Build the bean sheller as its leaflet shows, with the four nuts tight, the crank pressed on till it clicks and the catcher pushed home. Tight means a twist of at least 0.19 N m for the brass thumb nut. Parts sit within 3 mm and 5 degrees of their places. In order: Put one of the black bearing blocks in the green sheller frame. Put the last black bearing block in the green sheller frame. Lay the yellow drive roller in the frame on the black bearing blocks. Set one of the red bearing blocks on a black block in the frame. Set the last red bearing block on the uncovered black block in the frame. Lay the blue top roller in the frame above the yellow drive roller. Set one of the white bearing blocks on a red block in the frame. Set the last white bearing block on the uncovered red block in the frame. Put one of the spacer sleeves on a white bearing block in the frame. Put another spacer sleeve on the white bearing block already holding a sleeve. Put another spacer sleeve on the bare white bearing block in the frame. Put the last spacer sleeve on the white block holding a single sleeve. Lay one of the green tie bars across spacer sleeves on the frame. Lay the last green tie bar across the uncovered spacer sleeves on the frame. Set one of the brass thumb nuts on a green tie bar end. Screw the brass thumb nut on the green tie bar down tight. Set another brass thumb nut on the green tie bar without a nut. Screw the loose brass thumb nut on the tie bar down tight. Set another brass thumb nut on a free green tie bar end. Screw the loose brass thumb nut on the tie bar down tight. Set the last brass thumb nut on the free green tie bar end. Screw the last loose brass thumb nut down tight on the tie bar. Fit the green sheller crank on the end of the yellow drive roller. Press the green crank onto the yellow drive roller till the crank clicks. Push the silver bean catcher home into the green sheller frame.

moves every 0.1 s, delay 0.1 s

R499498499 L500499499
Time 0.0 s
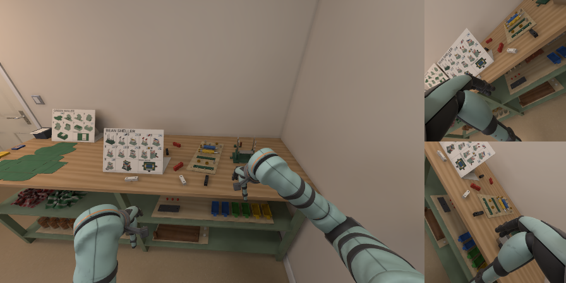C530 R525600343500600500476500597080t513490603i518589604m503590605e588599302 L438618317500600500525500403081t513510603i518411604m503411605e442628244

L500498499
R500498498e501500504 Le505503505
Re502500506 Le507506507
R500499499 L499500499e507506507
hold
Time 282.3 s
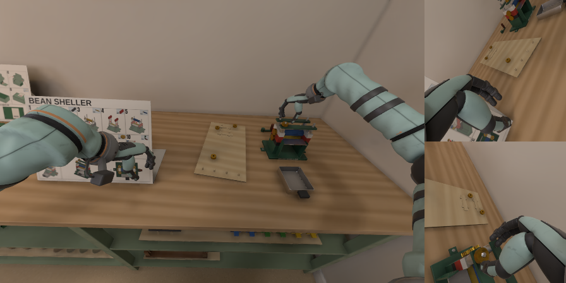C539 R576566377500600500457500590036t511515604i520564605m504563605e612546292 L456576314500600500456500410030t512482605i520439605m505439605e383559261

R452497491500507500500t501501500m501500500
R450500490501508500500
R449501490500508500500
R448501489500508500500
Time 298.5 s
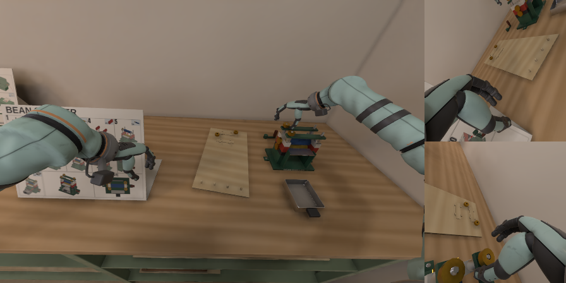C539 R576571376491599511441485580057t512504604i520574605m505574605e617549287 L456576314500600500456500410030t512482605i520439605m505439605e383559261

R484498503
R483498505
R485498508
R491498512t500506500
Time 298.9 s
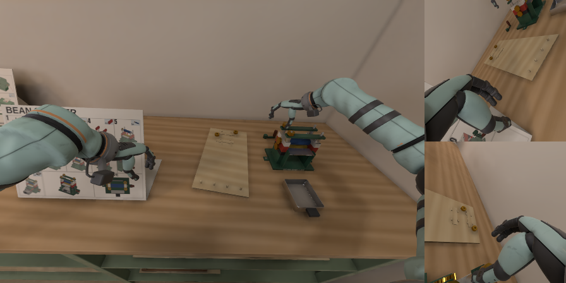C539 R570571379490598514441482579063t514499604i520574605m505574605e615550289 L456576314500600500456500410030t512482605i520439605m505439605e383559261

R498499514t498507500
R506499512t496507500
R512499508t494505500
R515499502t493502500
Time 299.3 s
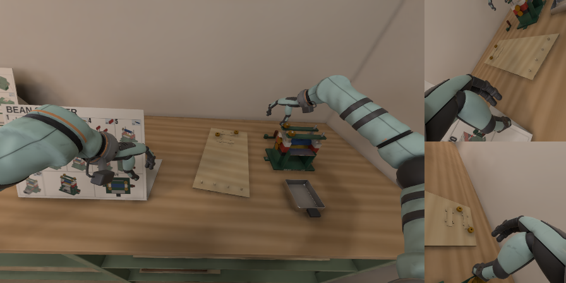C539 R570571384490598514442482579054t517508604i520574605m505574605e612552293 L456576314500600500456500410030t512482605i520439605m505439605e384559261

R516500496t493498500
R513500489t495494500
R508499485t497491500
R500499483t501489500
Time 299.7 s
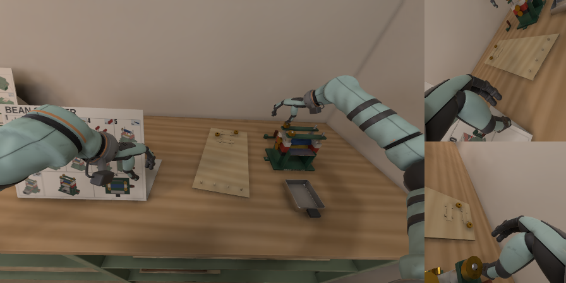C539 R575571382490598514441482579050t508512604i520574605m505574605e613551291 L456576313500600500456500410030t512482605i520439605m505439605e383559260

R493498484t503490500
R487498489t507493500
R484498496t509497501
R484498503t508501501
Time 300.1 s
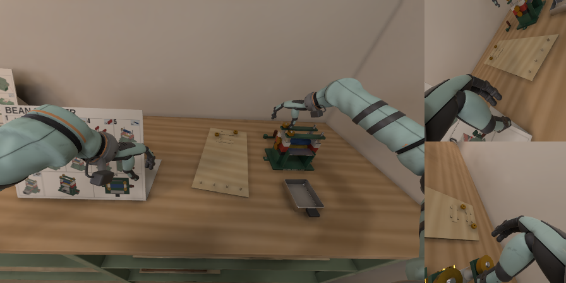C539 R572571378490598515441482579063t509499604i520574605m505574605e616550288 L456576314500600500456500410030t512482605i520439605m505439605e383559261

R488498509t505504501
R494500512t502506501
R500499513t500507500
R507498511t497506500
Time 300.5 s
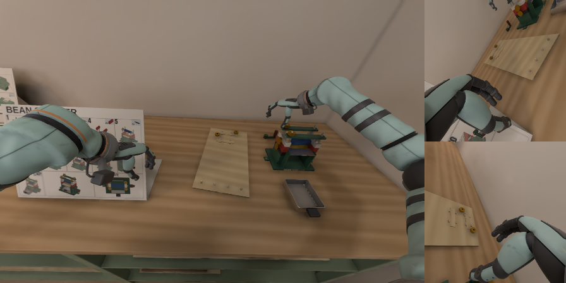C539 R569571382490598514441483579061t518501605i520574605m505574605e613551292 L456576314500600500456500410030t512482605i520439605m505439605e384559261

R513499507t495504500
R515499500t493501500
R516499494t491498500
R513499488t491493499
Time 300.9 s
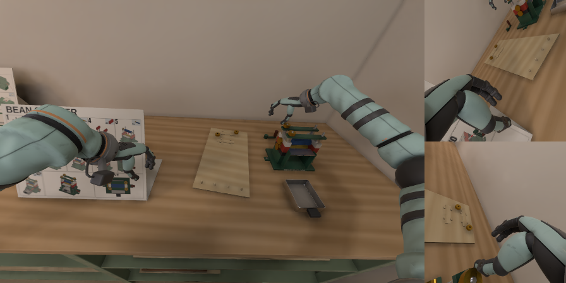C539 R573571384490598514442482579048t517514605i520574605m505574605e612552293 L456576314500600500456500410030t512482605i520439605m505439605e384559261

R508500483500500500500t494488499
R501499482t499485499
R493498484t503486500
R486498490t506490500
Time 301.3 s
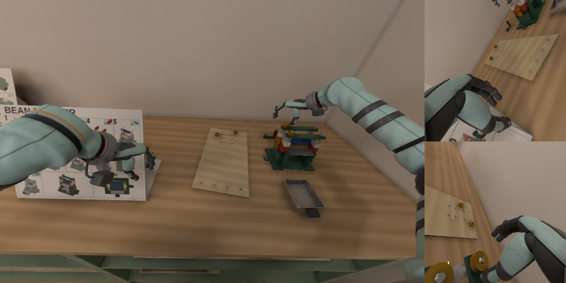C539 R575571379490598514442482579057t505504603i520574605m505574605e615551288 L456576313500600500456500410030t512482605i520439605m505439605e383559260

R484499497t507496500
R485499505t506500500
R489498510t504502501
R496499512t502505501
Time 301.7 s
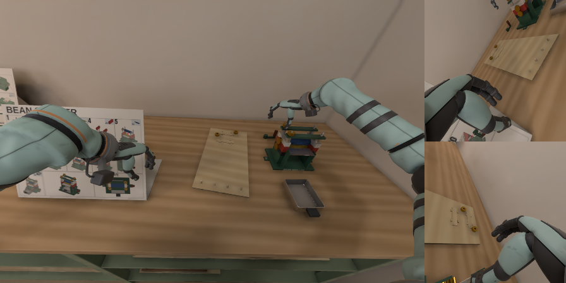C539 R569571380490598514442483579065t514497603i520574605m505574605e615551290 L456576314500600500456500410030t512482605i520439605m505439605e384559261

R502499512t500506501
R508498510t496508501
R513499507t493507500
R516499500t491503500
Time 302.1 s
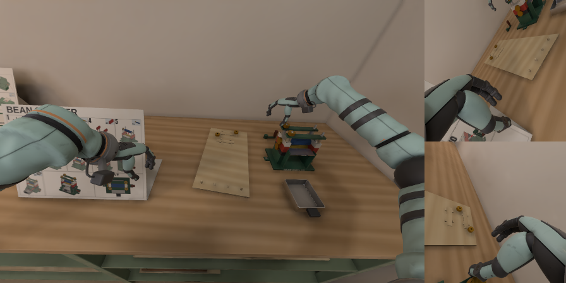C539 R570571384490598514442483580057t521505605i520574605m505574605e612552294 L456576314500600500456500410030t512482605i520439605m505439605e384559261

R517500494t489499499
R516500494t490493499
R513500496t493489499
R507498497t497489500
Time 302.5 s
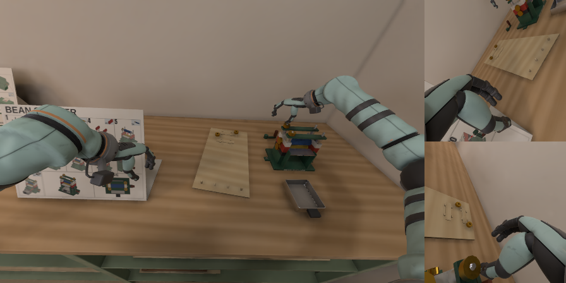C539 R576572384490598514442483579052t510509604i520574605m505574605e613552292 L456576313500600500456500410030t512482605i520439605m505439605e383559260

Rt502496500
Rt504499501
hold
hold
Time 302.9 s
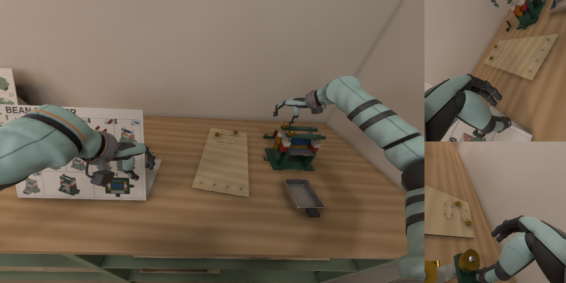C539 R577572384490598514442483579058t511503604i520574605m505574605e613552292 L456576314500600500456500410030t512482605i520439605m505439605e384559261

Rt501501500
R499498497
R495498495
R494498492
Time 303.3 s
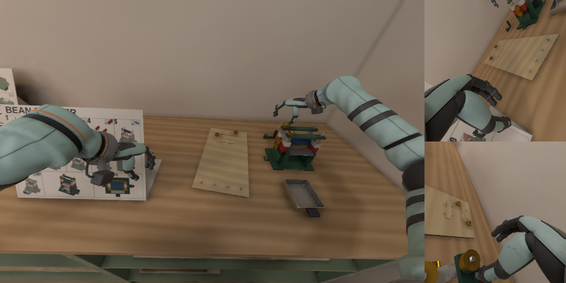C539 R577572383490598514442482579057t512504605i520574605m505574605e613552292 L456576314500600500456500410030t512482605i520439605m505439605e383559261

R496498487t501500500
R494498485
R490498486t506499500
R486498491
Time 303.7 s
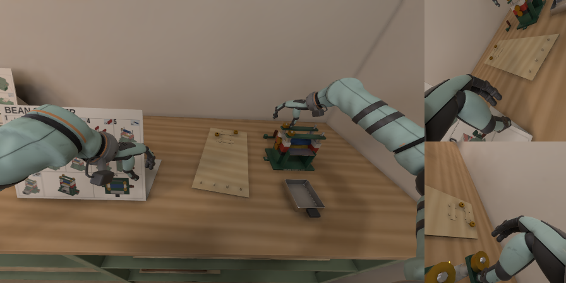C539 R575572379490598514441483579059t507502604i520574605m505574605e616551288 L456576314500600500456500410030t512482605i520439605m505439605e383559260

R483498498t508503501
R484498506t507504501
R488499511t504506501
R496499513t501505500
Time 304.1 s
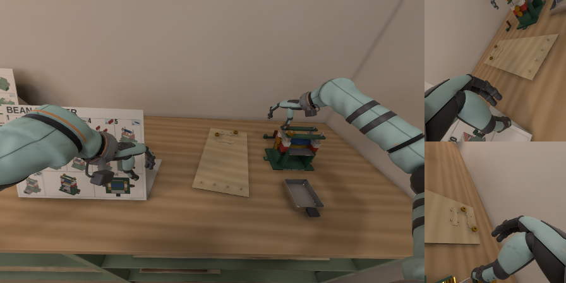C539 R569572380490598514442483579059t516502605i520574605m505574605e615551290 L456576314500600500456500410030t512482605i520439605m505439605e383559261

R503499512t499503500
R508498508t497500500
R512498504t494498500
R515498499t492496500
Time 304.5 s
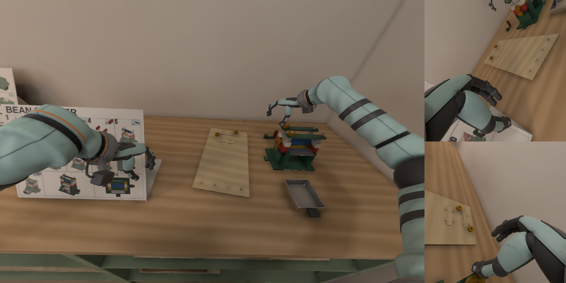C539 R571572384490598514442483579053t519509605i520574605m505574605e612553294 L456576314500600500456500410030t512482605i520439605m505439605e384559261

R515499493t491493499
R512500487t493490499
R506499482t497487499
R499498482t501487499
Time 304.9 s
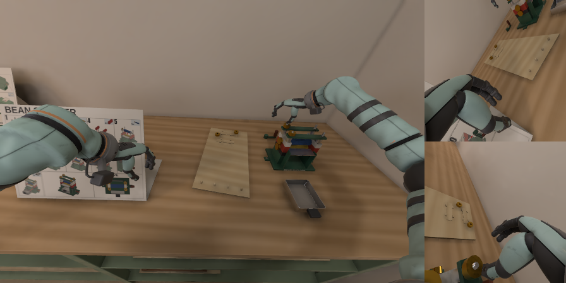C539 R576572382490598514442483579052t508509604i520574605m505574605e614552291 L456576313500600500456500410030t512482605i520439605m505439605e383559260

R491498486t503490499
R485498493t504495500
R484499499t504501500
R487499505t503505501
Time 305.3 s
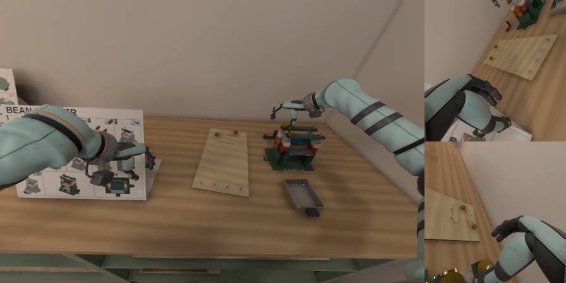C539 R572572378490598514442482579065t510497603i520574605m505574605e616551288 L456576314500600500456500410030t512482605i520439605m505439605e383559261

R491499510t503507501
R496498513t501508501
R501499513t498509501
R508499511t494510500
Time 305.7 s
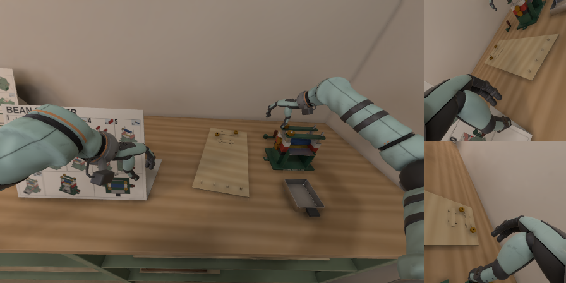C539 R569572382490598514442483579062t519500604i520574605m505574605e613552293 L456576314500600500456500410030t512482605i520439605m505439605e384559261

R513499506t492507500
R516499500t491502500
R515499493t493498500
R511499487t495494500
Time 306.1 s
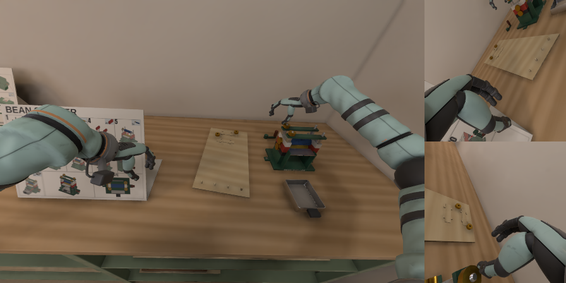C539 R574572384490598514442483579049t512513605i520574605m505574605e612553293 L456576314500600500456500410030t512482605i520439605m505439605e384559260

R505499483t498491500
R502498485t501490500
R503498489t504488500
R501498491t507490500
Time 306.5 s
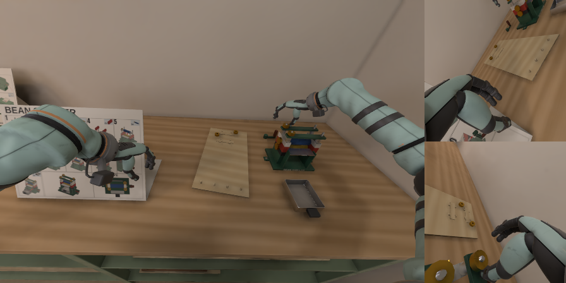C539 R576572379490598514442482579055t506507604i520574605m505574605e616551288 L456576313500600500456500410030t512482605i520439605m505439605e383559261

R497498492t506494499
R496499494t504500500
R497499496t501503500
hold
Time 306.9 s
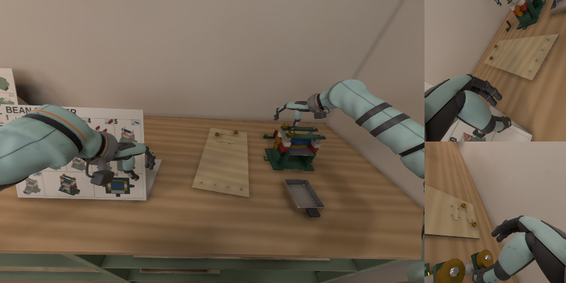C539 R576572377490598514442482579061t513501604i520574605m505574605e618551286 L456576314500600500456500410030t512482605i520439605m505439605e383559261

hold
hold
R500498497497500498500t500507500i500494500m500494500
R501499496495500496500t500512500m500489500
R502500496494500495500i500494500
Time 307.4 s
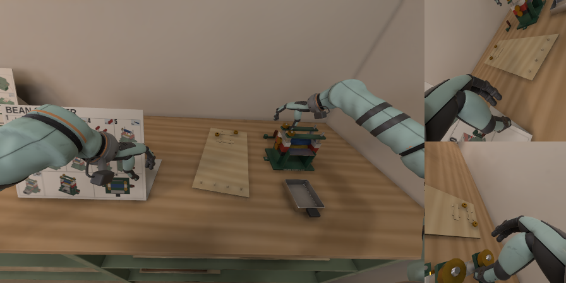C539 R576572376491599512441485580056t513504604i520573605m505573605e617550286 L456576314500600500456500410030t512482605i520439605m505439605e383559261

R502499495494500495500t500505500i500495500m500495500
R501499495494500496500t500503500i500495500m500498500
R501499495495497496500i500498500
R501499496497483497500t500507499i499497500m500496499
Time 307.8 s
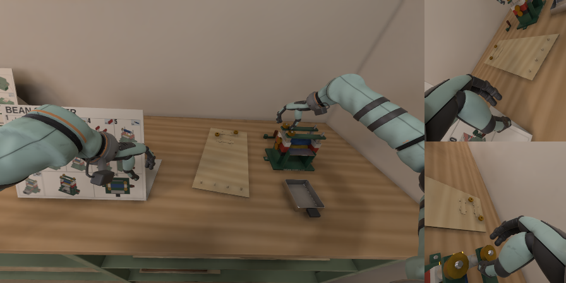C539 R577573375497600503441496580038t513514604i520566605m505564605e616549289 L456576314500600500456500410030t512482605i520439605m505439605e383559261

R500499498499467498500t500501500i500500501m501500500
R500499499500460499500t500506500i500496500m500497500
R499498499500462500500t500498501i500499500m500501501
R498498499500476500500
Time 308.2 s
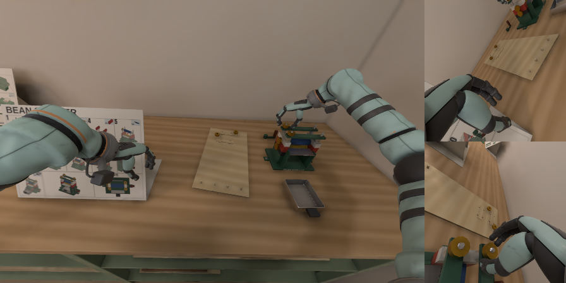C539 R578573374500600500413500550033t513518604i520564606m505562605e609551296 L456576314500600500456500410030t512482605i520439605m505439605e383559261

hold
Rt500498500
hold
R500498498t500504500i500498500m500497500
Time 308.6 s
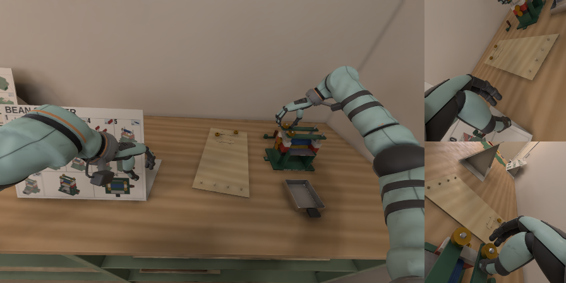C539 R578573374500600500405500530034t513516605i520563605m505563605e604551300 L456576313500600500456500410030t512482605i520439605m505439605e384559261

R499498499500500500500t500506500i500495500m500495500
R499498499m500495500
Rt500505500i500496500m500495500
Rt500501500i500495500m500495500
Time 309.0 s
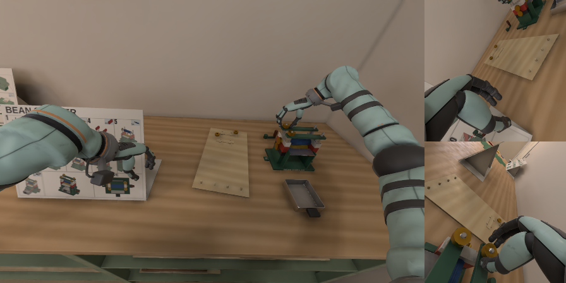C539 R577573374500600500405500530026t513520605i520559605m505559605e604551300 L456576314500600500456500410030t512482605i520439605m505439605e383559261

Rm500495500
Ri500495500m500495500
Ri500495500m500500499
Rt501507498i500498499m500497498
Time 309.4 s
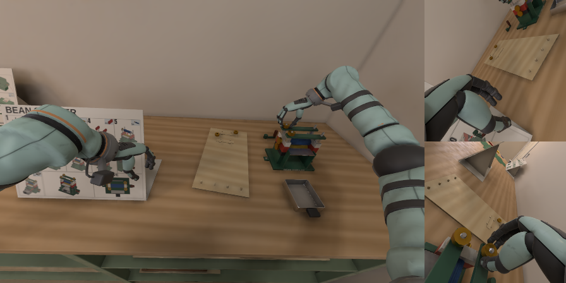C539 R577573374500600500405500530021t513520605i520555605m505554606e604551300 L456576314500600500456500410030t512482605i520439605m505439605e383559261

Rt502521494i499493497m500491496
Rt503526491i498490496m500488495
hold
R499498498500503500500t502523492i498489497
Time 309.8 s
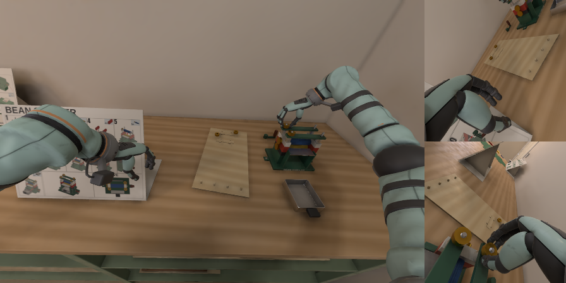C539 R578573374500600500405500530017t513523604i520554605m506553605e604551300 L456576314500600500456500410030t512482605i520439605m505439605e383559261

R499498498500520500500
R499498498500538499500m499489496
R500498497500546500500t504525491i498489496
R499498498501548500500t507527489i498488495m498487494
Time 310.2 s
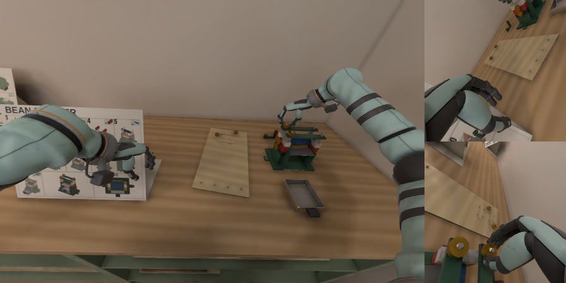C539 R578573374501600500423501564016t508524604i520553605m506553605e610551295 L456576314500600500456500410030t512482605i520439605m505439605e383559261

R499498498501548500500t510530487i498486494m498484492
R499498498501544501500t512531486
R499497499501528501500
Rt514530486
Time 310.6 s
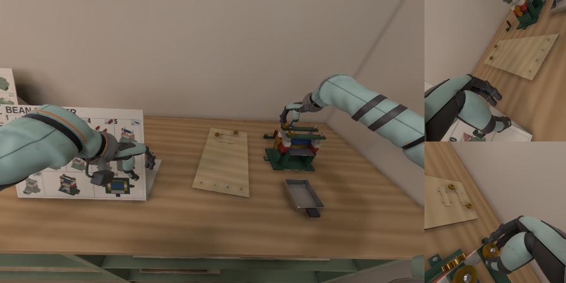C539 R578573374500600500478500597014t506525603i521552604m503553605e617545287 L456576314500600500456500410030t512482605i520439605m505439605e383559261

hold
Rt514529486i496485494m502487494
Rt511523491i497488495m502490495
R498497498t504508498i499496499m501497499
R499497498t499500500i501500500m499500500
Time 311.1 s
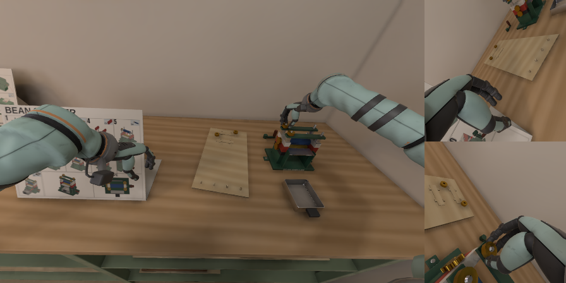C539 R578573374500600501482499598013t507526603i522553605m503551604e616544287 L456576314500600500456500410030t512482605i520439605m505439605e383559261

Rt499499500i500501500m499501500
Rt500498500i499502500m499501500
R499498498t501498500i499502500m500502500
Rt502494500i499506500m500506500
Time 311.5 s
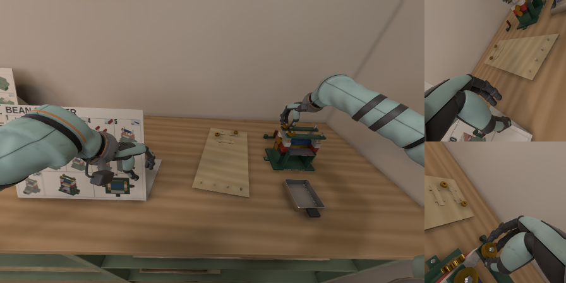C539 R578573374500600501482499598018t506523604i522555605m502553605e617544286 L456576314500600500456500410030t512482605i520439605m505439605e383559261

R498499499t504491500i499508500m501511500
R498499499499497500500t505493501m503511500
R498498499499480499500i499503500m503506500
R499498499500462499500m502501500
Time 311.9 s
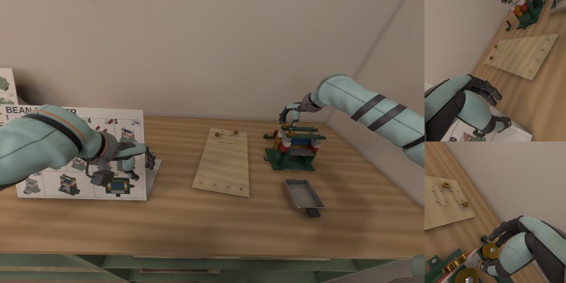C539 R578573374500600500476500597035t510515604i521563605m503564605e617544287 L456576314500600500456500410030t512482605i520439605m505439605e384559261

R501498499500455500500t502500500m501499500
R500498499500453501500t501501500
R499498499501452500500
R499498498501455500500
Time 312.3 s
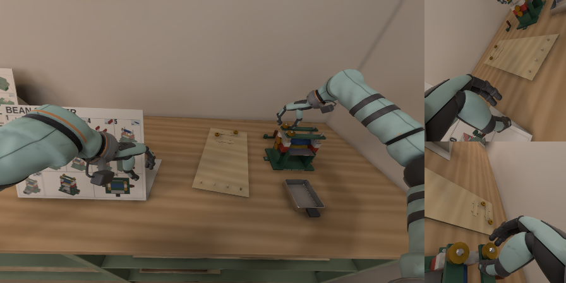C539 R578573374500600500420500560035t512515604i520563605m505563605e612549292 L456576314500600500456500410030t512482605i520439605m505439605e383559261

R498498498500472500500
R498498498500490499500
hold
hold
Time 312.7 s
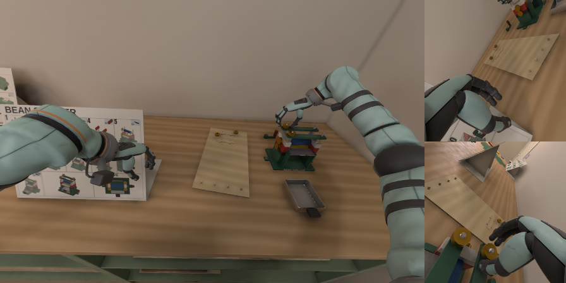C539 R577573374500600500404500530035t512516604i520563605m505563605e604550300 L456576313500600500456500410030t512482605i520439605m505439605e384559260

hold
hold
Rt500505500i500496500m500496500
hold
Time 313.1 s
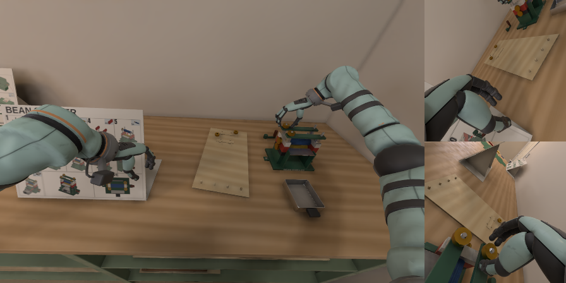C539 R577573374500600500405500530034t512516604i520563605m505563605e604550300 L456576314500600500456500410030t512482605i520439605m505439605e383559261

Rt500505500i500496500m500496500
Rt500504500i500496500m500496500
Rt500499500i500496500m500496500
Ri500496500m500496500
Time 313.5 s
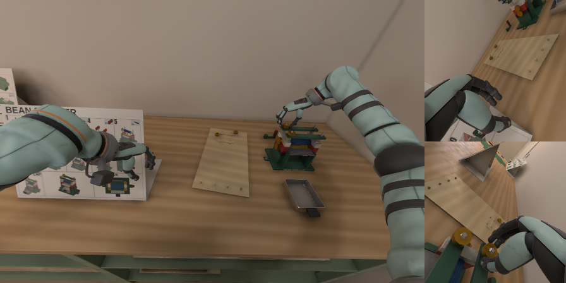C539 R578573374500600500405500530025t512520605i520557605m505558605e604550300 L456576314500600500456500410030t512482605i520439605m505439605e383559261

Ri500496500m500496500
Ri500496500m500496500
Ri500496500m500496500
Ri500501500m500496500
Rt501513497i499495498m500496498
Rt503525492i498490496m500491495
Rt503529489i498487495m500488493
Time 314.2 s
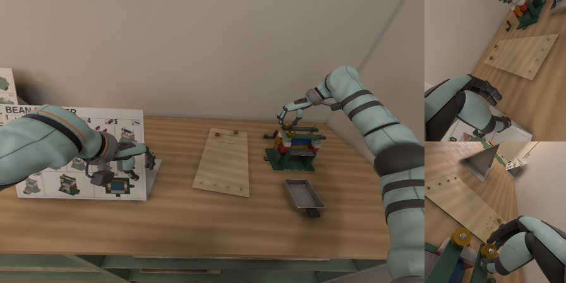C539 R577573374500600500405500530020t512520604i520553605m505552605e604550300 L456576314500600500456500410030t512482605i520439605m505439605e384559261

Rt503522493i498490497m500490496
R499498498500512500500t503522493i498488496m499489495
R499498498500534500500t504524492i497487496m499488495
R500498498500548500500t505525491
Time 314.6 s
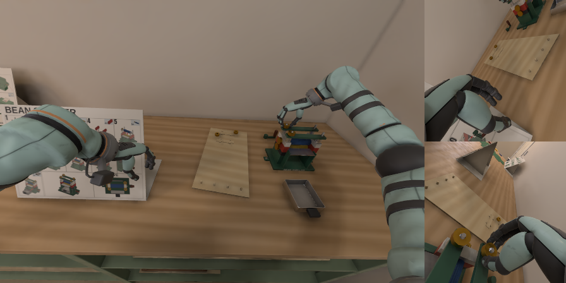C539 R578573374500600500407500537017t511522604i520552605m506552605e606550299 L456576313500600500456500410030t512482605i520439605m505439605e384559260

R500498498501553500500t508527490m499486494
R501498499501541500500t509530488i498487495m498483492
R502499501501520500500t509530487m498481490
R503499501t512530487m498480489
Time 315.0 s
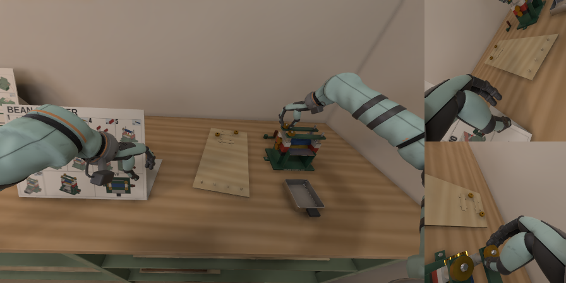C539 R577573374500600500451500587015t507524603i520548604m507555606e616546289 L456576314500600500456500410030t512482605i520439605m505439605e384559261

Ri498491496
hold
R502498500t507516495i498496498m498489495
R500498499t500499500i499500500m502498500
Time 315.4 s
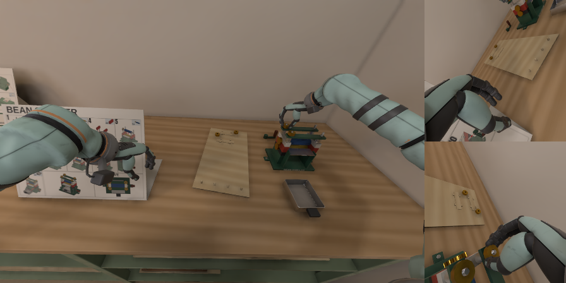C539 R577573374500600500455500589015t507524603i521547604m507555605e617546288 L456576314500600500456500410030t512482605i520439605m505439605e384559261

Rt500499500i500501500m502500500
R500498499t501499500i501502500m502501500
R500499498t501499500i500502500m501502499
Rt501498500i500503500m501502499
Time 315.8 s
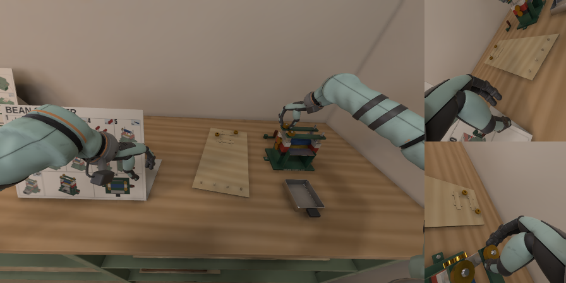C539 R577573374500600500455500589019t506521604i521549604m510556606e616546288 L456576314500600500456500410030t512482605i520439605m505439605e384559261

R500492498t503492500i500512500m500508499
R500482499t505493501i500516501m498508500
R499477507500503500500t505496501i499513501m497505501
R498479520500508500500i499505500m497501500
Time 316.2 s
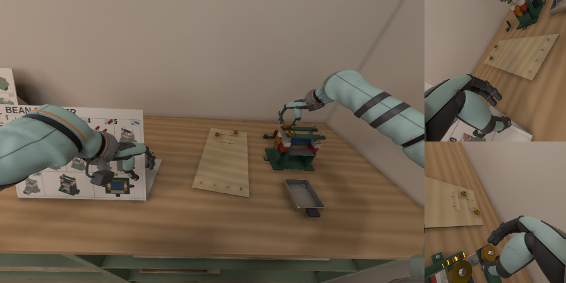C539 R577570374500600500455500589033t509516604i521559605m510563605e616545288 L456576314500600500456500410030t512482605i520439605m505439605e383559261

R497490533500512500500i499499500m497500500
R497505541500516500500
R498518541501518500500t501500500m499500500
R498529536501518499500
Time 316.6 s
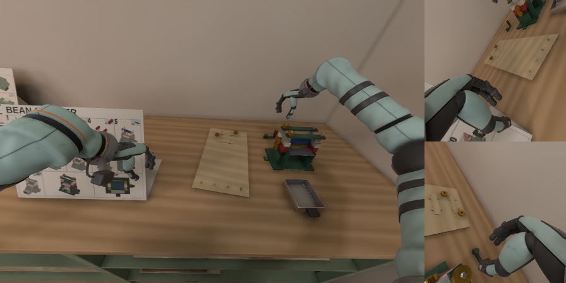C539 R576566387499600499471501596036t512515605i520564605m506564605e605545299 L456576314500600500456500410030t512482605i520439605m505439605e384559261

R498536531501518499500
R498540529501518499500
R498539526501517499500
R499533521501515499500
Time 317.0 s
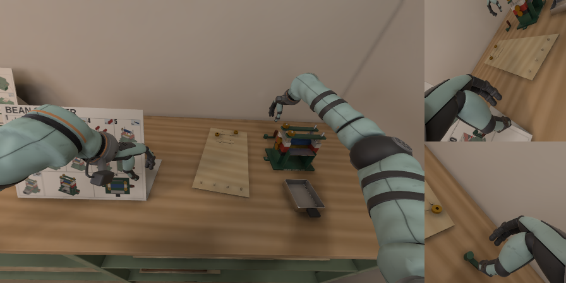C539 R576581402499600499498501600036t512515605i520563605m506564605e593551308 L456576314500600500456500410030t512482605i520439605m505439605e383559261

R499522513501510499500
R499510505
R500501499
hold
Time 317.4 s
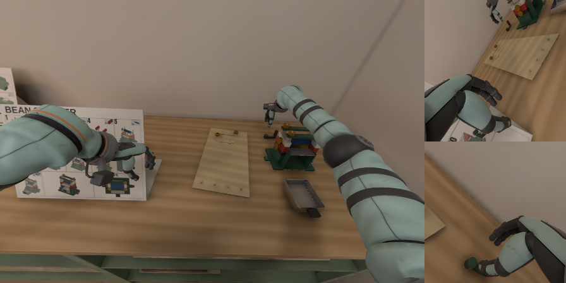C539 R576592409500600499513501599036t512515605i520563605m506564605e583554312 L456576313500600500456500410030t512482605i520439605m505439605e384558260

hold
B501503505
B502512519
B502521535
